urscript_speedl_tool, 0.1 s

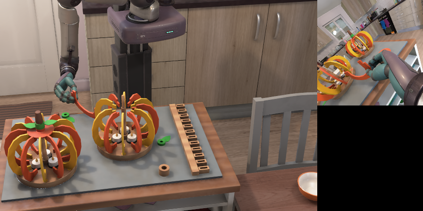R -315 992 1534, 63 29 -72, -75 -2 -66, 1, tips 15 41 123, 20 59 125, 5 56 126, -10 40 66, -21 39 59. Base. Camera 1076, 1 56 83, 100 -1 0

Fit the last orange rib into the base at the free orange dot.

speedl(in_tool([0.104, 0.006, -0.025, -0.01, -0.65, -0.07]), a=5)
rq_move(255)
set_thumb([0.000, 0.000, 0.000])
set_index([0.000, 0.000, 0.000])
set_middle([0.000, 0.000, 0.000])
set_ring([0.000, 0.000, 0.000])
set_little([0.000, 0.000, 0.000])
set_base([0.000, 0.000, 0.00])
